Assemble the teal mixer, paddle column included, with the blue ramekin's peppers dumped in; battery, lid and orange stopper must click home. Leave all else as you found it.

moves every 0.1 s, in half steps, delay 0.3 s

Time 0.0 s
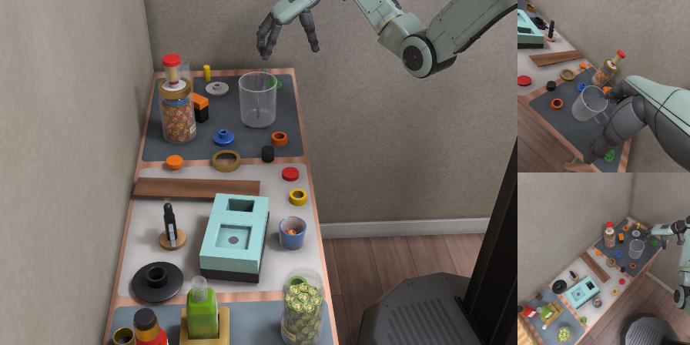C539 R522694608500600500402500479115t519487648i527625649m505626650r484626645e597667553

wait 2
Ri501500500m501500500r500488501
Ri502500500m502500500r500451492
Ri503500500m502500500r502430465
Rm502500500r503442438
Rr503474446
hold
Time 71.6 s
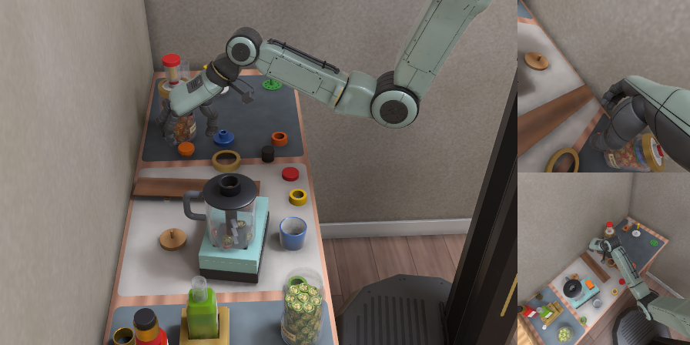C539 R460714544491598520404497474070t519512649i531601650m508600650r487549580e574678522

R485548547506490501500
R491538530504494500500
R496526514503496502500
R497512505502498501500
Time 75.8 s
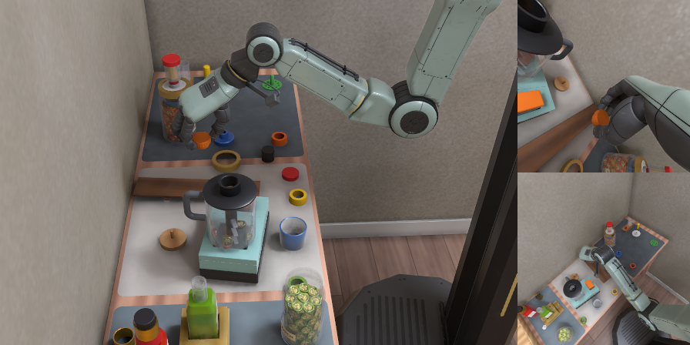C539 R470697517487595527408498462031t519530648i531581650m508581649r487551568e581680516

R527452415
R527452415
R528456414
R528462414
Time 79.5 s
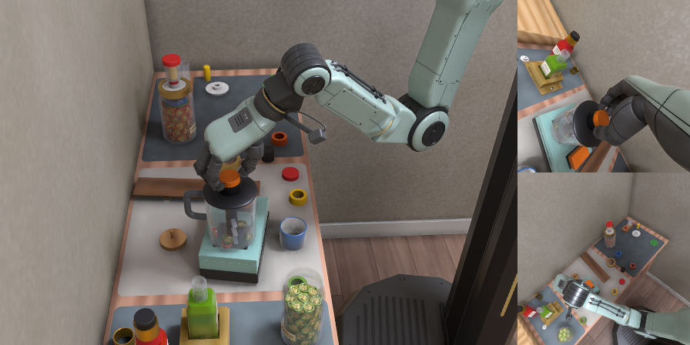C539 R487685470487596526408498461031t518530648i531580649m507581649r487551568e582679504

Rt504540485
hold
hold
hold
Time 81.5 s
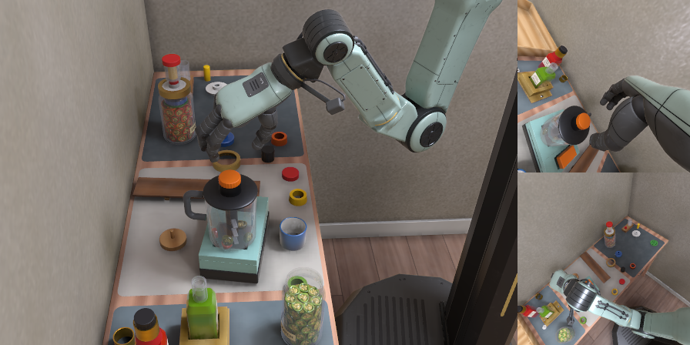C539 R491667471476595522409486462071t519512648i531602650m508602650r487549578e581679503

Rt500489500i500510500m500511500
Rt500490500i500506501m500510500
Rt500493499i500503500
Ri500502500
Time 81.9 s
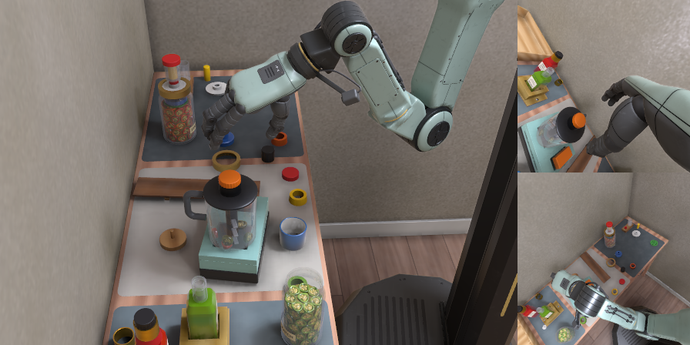C539 R494663472471593521410481462099t519498648i531617650m508616650r487548579e584680504

hold
hold
hold
hold
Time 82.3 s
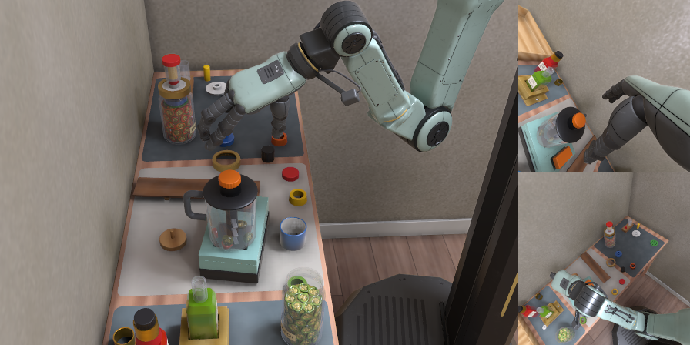C539 R494663472471593521410481462115t519487647i531623650m508625650r487548579e584680504

hold
hold
hold
hold
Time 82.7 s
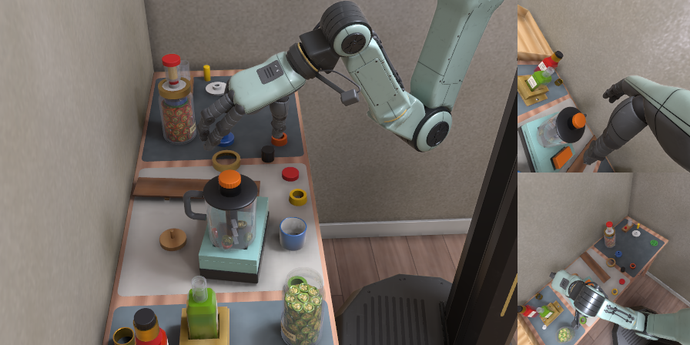C539 R494663472471593521409481462115t519487647i531625649m508625650r487548579e584680504

hold
hold
hold
hold
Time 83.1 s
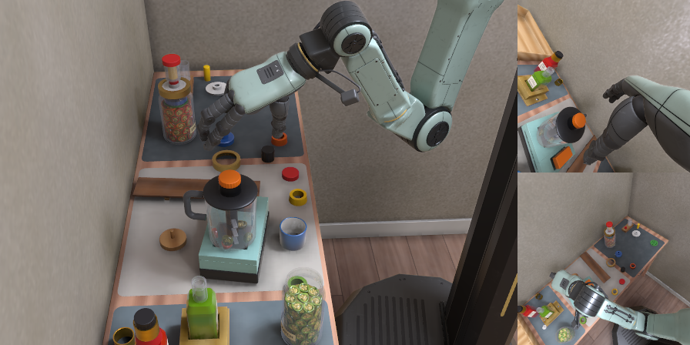C539 R494663472471593521409481462115t519487647i531625649m508625650r487548579e584680504

hold
hold
hold
hold
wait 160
done
